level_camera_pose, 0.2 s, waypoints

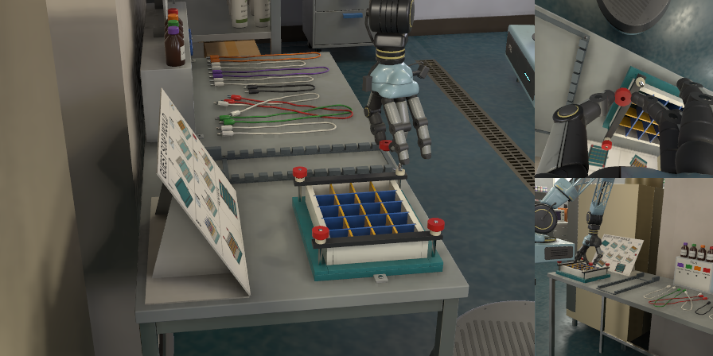R 252 712 1623, 1 100 -4, 46 -4 -89, 25, tips 0 -27 175, 30 96 176, 0 22 178, -30 101 174. Base. Camera 1736, -1 44 90, 100 2 0
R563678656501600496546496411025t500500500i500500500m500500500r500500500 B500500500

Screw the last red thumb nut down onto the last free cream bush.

R568679650503600496569495428011t500514495m500480492
